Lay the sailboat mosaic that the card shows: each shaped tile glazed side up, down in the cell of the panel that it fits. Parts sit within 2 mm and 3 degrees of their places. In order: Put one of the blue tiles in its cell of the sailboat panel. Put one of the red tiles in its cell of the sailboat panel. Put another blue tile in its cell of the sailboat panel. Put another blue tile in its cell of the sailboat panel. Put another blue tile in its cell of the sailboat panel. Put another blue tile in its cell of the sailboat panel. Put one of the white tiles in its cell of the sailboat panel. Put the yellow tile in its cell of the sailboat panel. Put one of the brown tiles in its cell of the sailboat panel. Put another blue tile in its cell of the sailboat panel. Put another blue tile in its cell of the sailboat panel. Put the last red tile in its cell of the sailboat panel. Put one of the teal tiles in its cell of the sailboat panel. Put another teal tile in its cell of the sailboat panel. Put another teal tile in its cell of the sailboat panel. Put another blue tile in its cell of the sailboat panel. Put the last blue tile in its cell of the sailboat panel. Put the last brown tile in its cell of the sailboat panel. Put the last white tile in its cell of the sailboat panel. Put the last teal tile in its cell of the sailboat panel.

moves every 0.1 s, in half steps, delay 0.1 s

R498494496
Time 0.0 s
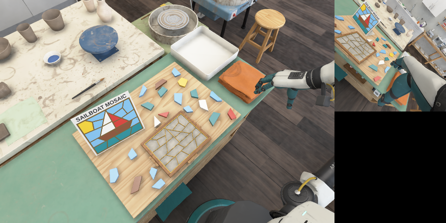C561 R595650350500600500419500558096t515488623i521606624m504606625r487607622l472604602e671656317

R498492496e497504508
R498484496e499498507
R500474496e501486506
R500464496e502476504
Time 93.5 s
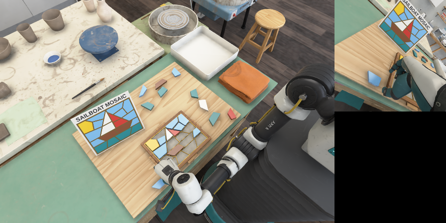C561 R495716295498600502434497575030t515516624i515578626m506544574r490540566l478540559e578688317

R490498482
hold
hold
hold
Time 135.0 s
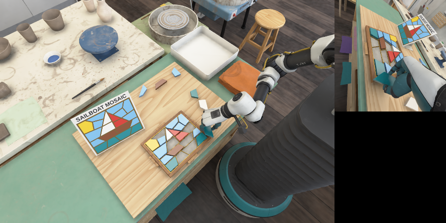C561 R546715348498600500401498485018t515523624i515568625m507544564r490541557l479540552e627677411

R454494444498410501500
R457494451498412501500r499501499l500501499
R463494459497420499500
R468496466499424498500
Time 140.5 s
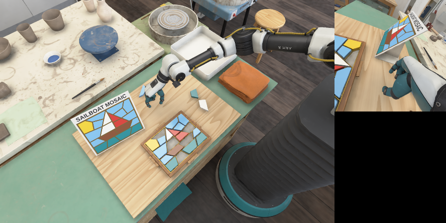C561 R484714386504598479404497471027t515518624i515576625m506543574r490540566l479539559e582645416

R450502582494576501500
R453502579494574501500
R459502572494568502500
R469502559496560502500
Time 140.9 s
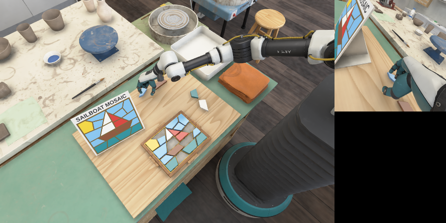C561 R472715404491596475403497525027t515518624i515576625m506543574r490540566l479539559e581650410

R481502543498544501500
R490500528501530502500
R498500512501516502500
hold
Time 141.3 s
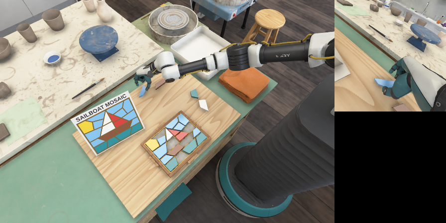C561 R467716413483596476414497551027t515518624i515576625m506543574r490540566l479539559e577653402

hold
hold
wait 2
R507494497
hold
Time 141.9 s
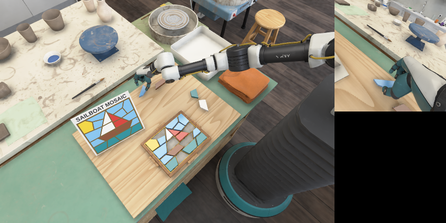C561 R467716413482596477415497552027t515518624i515576625m506543574r490540566l479539559e577654401

hold
R504494498
hold
hold
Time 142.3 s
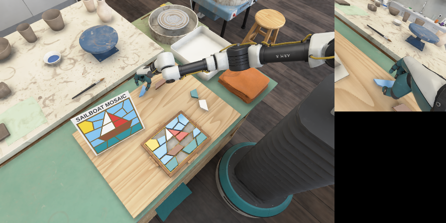C561 R467716413482596477415497552027t515518624i515576625m506543574r490540566l479539559e577654401

R505514496t500505500i500495500
R505532496
R507538495t500505500i500494500
R505526496t500504500i500494500
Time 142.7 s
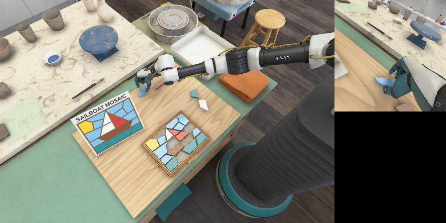C561 R467721413482596476415497552021t515522624i515572626m506543574r490540566l479539559e575655397

R505514496t500504500i500494500
R507504497t500504500i500494500
R508498499t500504500i500494500
Rt499504500i500494500
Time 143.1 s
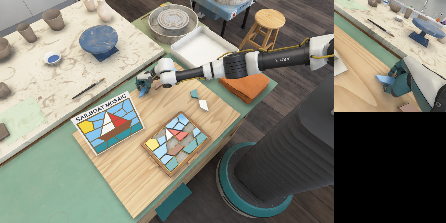C561 R467725412482596477415497552014t516526624i515566626m506543574r490540566l479539559e572655391

Rt499505500i500494500
Rt500503499i501496499
Rt500508498i501491497m500500498r500500498l500501499
R507492497t501514496i502486495m500500497r500500497l501500497
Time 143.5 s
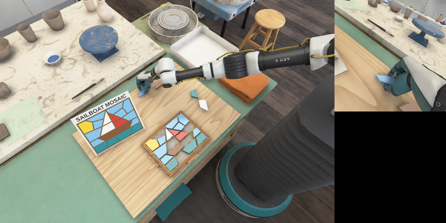C561 R467725413482596477415497552011t515527625i515563626m506543574r490540566l479539559e572654391

R506482498t501515496i502486495
R506470499t501516495i502486495m500500497r500500497l501501497
R506460499t501516496m500500497r500500497l501501497
R508458494m500500497
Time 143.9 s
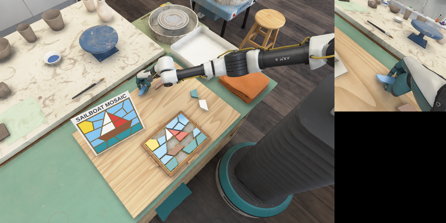C561 R467721413482596477415497552010t516528624i515561625m506544571r490540562l479539556e574655394

R513462475500506500500t501515496m500500497r500500497l500500498
R523474451500512500500
R532484423500518500500m500500497r500501497l500500498
R540492400500524500500
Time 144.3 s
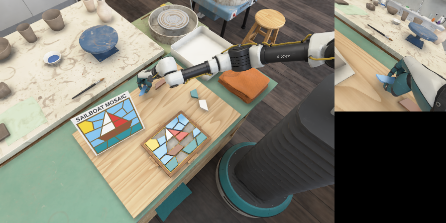C561 R470716406481596478418497557010t516528624i515561625m506544567r490540559l479540553e580656403

R543496388498526501500m500500497r500501498l500501499
R545496383497528499500
R544496379499528498500m500501498r500501499l500501499
R542496380500528500500
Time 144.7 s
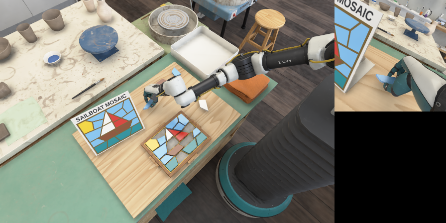C561 R479715383477596482431497572010t516528624i515561625m506544564r490541557l479541552e586665399

R543498377500528500500
R543498382499528498500m500500499r499501499l500501500
R539496394499526498500
R533496410500520500500
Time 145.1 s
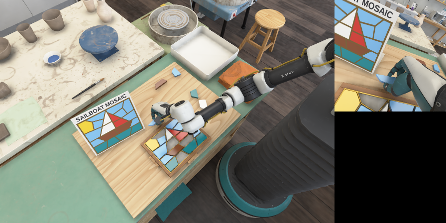C561 R488715359474596487447497585010t516528624i515561625m506545563r490542556l478541551e589675378

R523500436500514500500
R516506456500510500500
R510510478
R506512493
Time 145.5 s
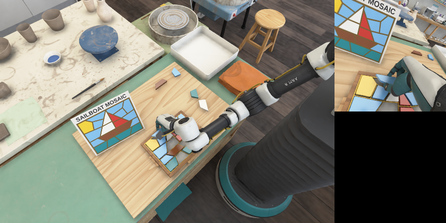C561 R492716347472596490456497590010t516528624i515561625m506545563r490543556l478542551e590678363

R503506501
R503500501499500498500
hold
hold
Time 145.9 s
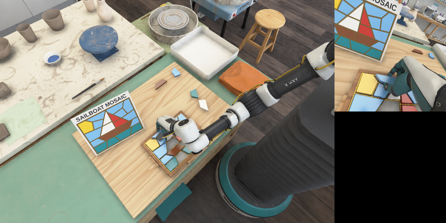C561 R492718347473596489456497590010t516528624i515561625m506545563r490543556l478542551e591678362

hold
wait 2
R501496502
hold
R501496502
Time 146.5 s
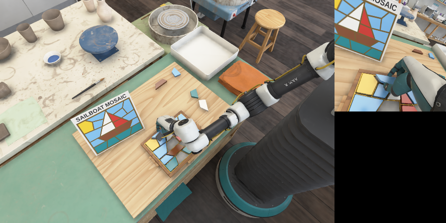C561 R492718347473596490456497590010t516528624i515561625m506545563r490543556l478542551e590678362

hold
hold
hold
R502500499501498502500
R503502501
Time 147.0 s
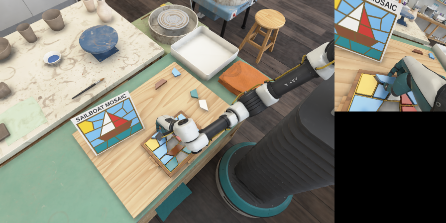C561 R491718347473596489456497590010t516528624i515561625m506545563r490543556l478542551e590678362

R503502501500498500500
hold
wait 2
R502496499t500508498i501493498
Rt499500500i500499500
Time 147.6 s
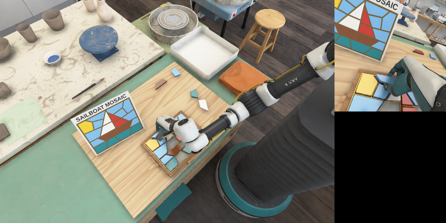C561 R491719347473596489455497589010t516528624i515561625m506545563r490543556l478542551e590678362

Rt500498500i500502500
R502496499t500496500i500504500
R502492499t500490500i500512500m500500502r500499502l500499501
R502486499t500483500i500518500m500497504r500499504l500500503
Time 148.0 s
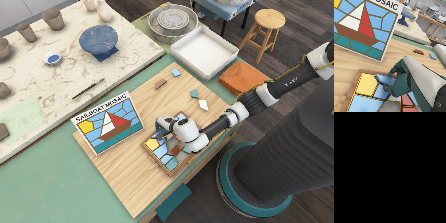C561 R491719347473596489455497589015t515525624i515565626m506545563r490543556l478542551e590678362

R502480499t500489500i500514500m500499509l500499503
R504478505500502500500m500499507r500499506l501498506
R510482528500512500500m500501506
R519488559500524500500m500501503r500499505l500500503
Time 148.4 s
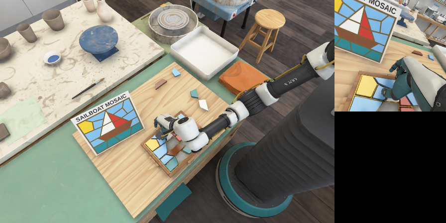C561 R491715348473596490456497590035t515512624i515581626m506543571r490541562l478540556e590678362

R525492589500534500500m500500502r500500502l500500502
R528496610500542500500r500500502
R529498618500548500500m500500501
R531498619500548500500
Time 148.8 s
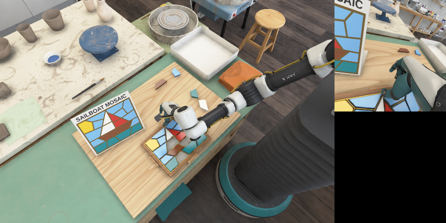C561 R496715368471596497481498598035t515512624i515581626m506543574r490541566l478539559e590677374

R531496619502548499500
R531496617502548499500
R530498616500548500500
R529498618500548500500
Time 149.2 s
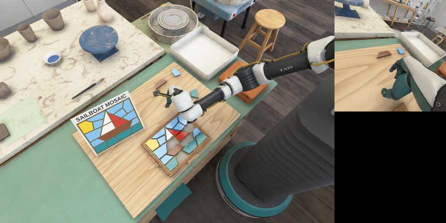C561 R502715394471595507516497599035t515512624i515581626m506544574r490540566l478539559e589672389

R529496618499546498500
R529496618499546498500
R529496618500546500500
R530496616502546499500
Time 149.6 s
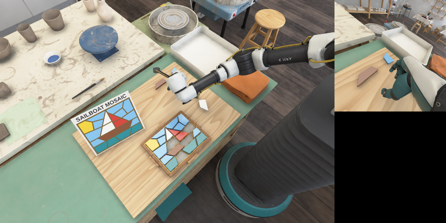C561 R508716419475596516549498587035t515512624i515581626m506544574r490541566l478539559e586662404

R526496602502542499500
R524496586500536500500
R518496562500526500500
R512496538500516500500
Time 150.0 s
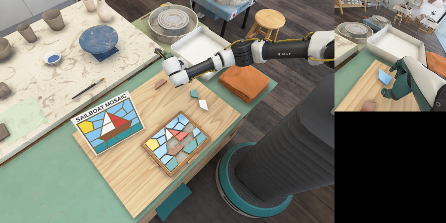C561 R512716441481596522571498570035t515512624i515581626m506544574r490541566l478539559e584655409

R508496518500508500500
R506494504
hold
hold
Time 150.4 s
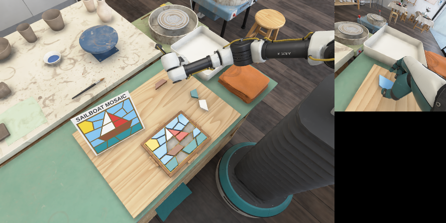C561 R513716444482596523575498566035t515512624i515581626m506544574r490541566l478539559e582653409

hold
hold
hold
R505494496
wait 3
R501516497500504500500t500505500i500495500
